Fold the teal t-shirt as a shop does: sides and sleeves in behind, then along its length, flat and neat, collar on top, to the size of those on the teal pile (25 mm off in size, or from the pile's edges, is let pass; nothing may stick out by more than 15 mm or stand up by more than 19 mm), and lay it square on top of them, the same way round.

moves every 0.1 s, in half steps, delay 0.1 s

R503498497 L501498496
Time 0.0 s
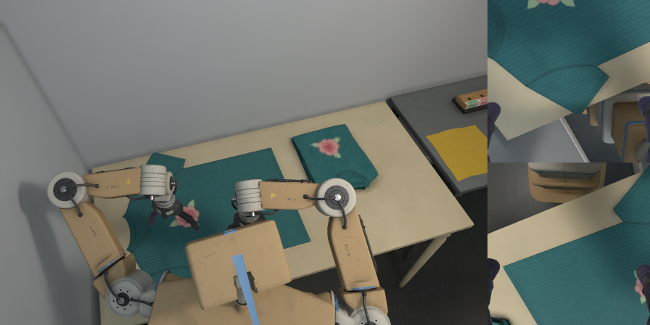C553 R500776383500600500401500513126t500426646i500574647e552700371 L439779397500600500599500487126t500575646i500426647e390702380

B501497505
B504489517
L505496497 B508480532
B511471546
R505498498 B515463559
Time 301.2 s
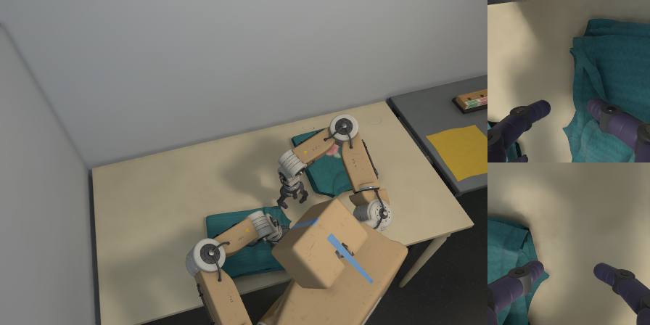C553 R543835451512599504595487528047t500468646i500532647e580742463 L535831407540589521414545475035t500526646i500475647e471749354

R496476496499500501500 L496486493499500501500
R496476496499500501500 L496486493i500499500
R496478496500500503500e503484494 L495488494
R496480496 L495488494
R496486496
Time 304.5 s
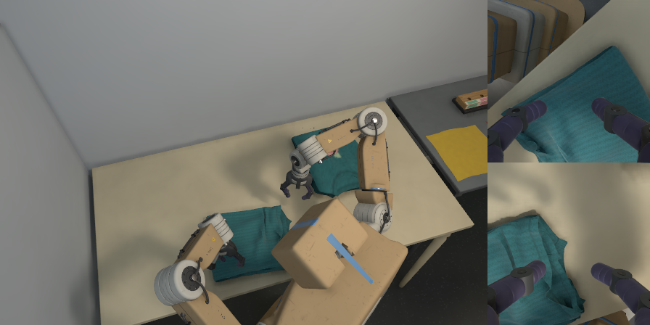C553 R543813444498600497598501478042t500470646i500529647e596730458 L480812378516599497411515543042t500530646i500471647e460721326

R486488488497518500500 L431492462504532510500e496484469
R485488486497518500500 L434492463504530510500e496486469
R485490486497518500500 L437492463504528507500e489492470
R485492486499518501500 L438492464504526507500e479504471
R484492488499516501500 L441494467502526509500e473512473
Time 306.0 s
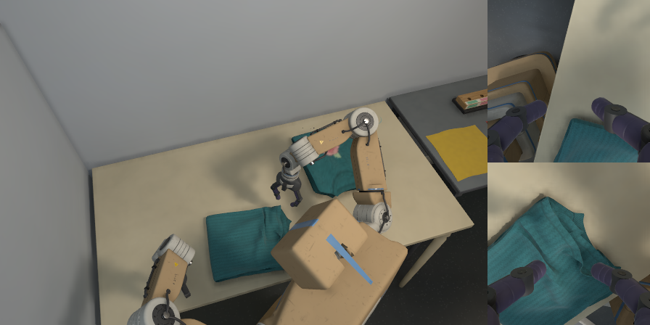C553 R533810438495600493586500448042t500470646i500529647e589728457 L444810360500600500444500583042t500530646i500471647e448723306

hold
hold
L503498500
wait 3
B500500498
B500501492
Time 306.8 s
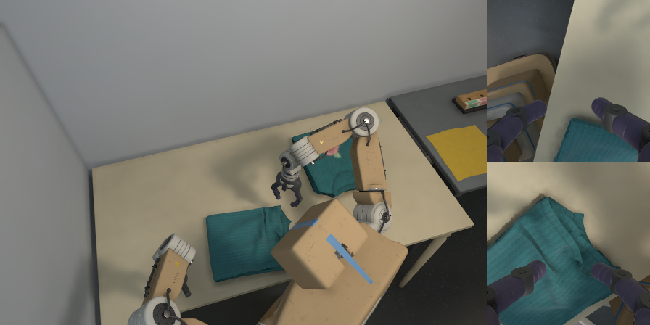C553 R533810438495600493586500448042t500470646i500529647e589728457 L444810360500600500444500583042t500530646i500471647e448723307

B500503483
B500504473
B500505464
B501507455
B501509448
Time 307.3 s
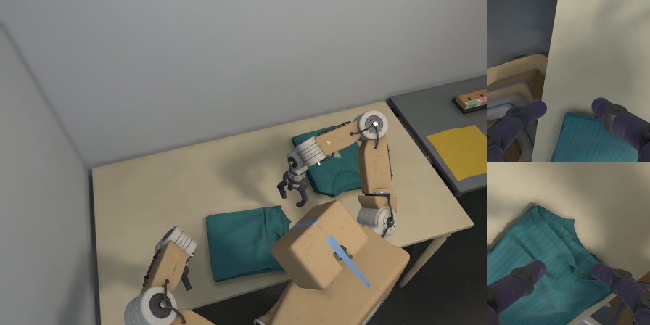C553 R542810439494600493580500440042t500470646i500529647e600728450 L446810369500600500453500588042t500530646i500471647e444723317

B501510441
B501510435
B501511430
B501512425
B502513421
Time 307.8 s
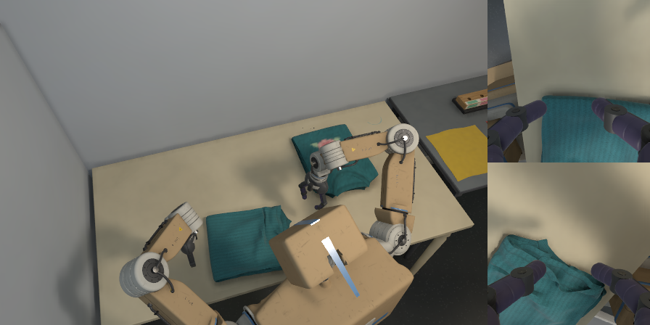C553 R561810436493600495564500423042t500470646i500529647e622728432 L452810391500600500475500597042t500530646i500471647e437723342

B502513421
B502513419
B501513419
B501513419
L501498496 B502512422
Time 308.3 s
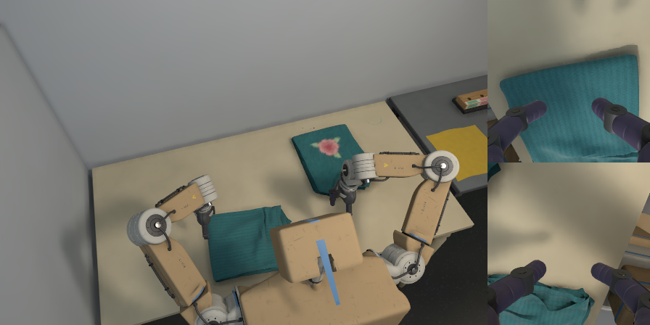C553 R584810426492600497538500407042t500470646i500529647e641728404 L466810416500600500505500600042t500530646i500471647e438723373

B502512425
B501511430
B501510437
B501510441
B501508450
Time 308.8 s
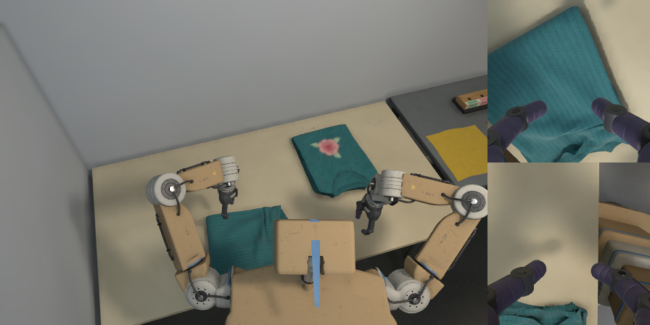C553 R601810411491600499512500401042t500470646i500529647e650728376 L485810433500600500531500595042t500530646i500471647e446723399

B501507457
B500506465
B500504474
B500502483
hold
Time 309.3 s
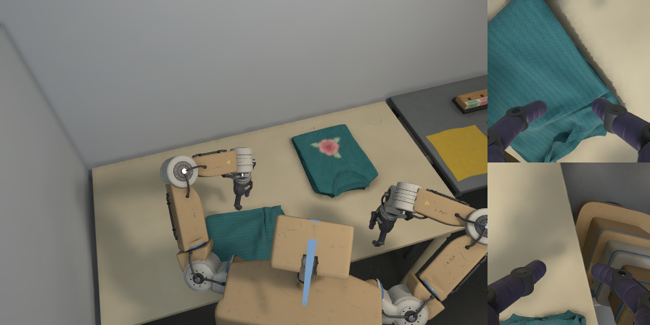C553 R608810402491600500498500400042t500470646i500529647e652728363 L496810440500600500544500590042t500530646i500471647e452723410

hold
hold
R487498499500506500500 L504498499500504500500i500499500
R475498497498512500500t500499500i500501500 L510498500500508500500
R467498497498518500500 L516500501500512502500
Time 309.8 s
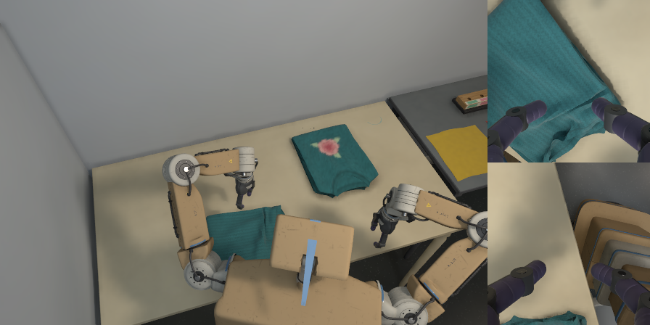C553 R607810402491600501495500400042t500470646i500529647e651728364 L497810440500600500546500589043t500530646i500471647e453723410

R461500498498520500500 L519502502498514502500t500501500i500499500
R455502500498524500500i500501500 L521502504498516500500
R451504498498526500500t500499500i500501500 L521504504500518500500t500502500i500498500
R446506497498528500500 L523506503500520502500
R444508498496530501500t500498500i500502500 L527510502498522502500i500498500
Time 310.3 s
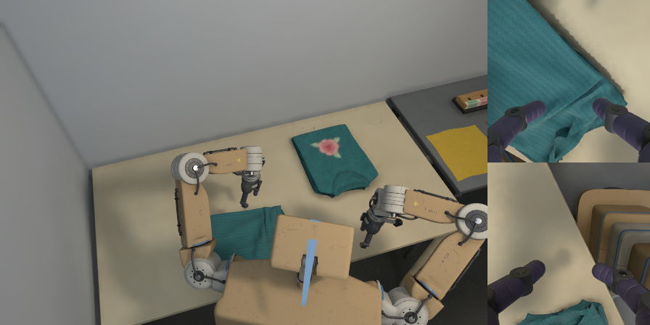C553 R595812402491600500474498404045t500469646i500530647e644727371 L502812441498600499559502581045t500531646i500469647e460723412

R440512499496534501500 L529512504498524502500
R438514499496536501500t500498500i500502500 L529514504498524502500t500502500i500498500
R436516499496536501500e450504535 L529516504498524500500
R434518498496536501500t500498500i500502500 L531518503500526500500i500498500
R434520498496536501500 L529522504500526502500
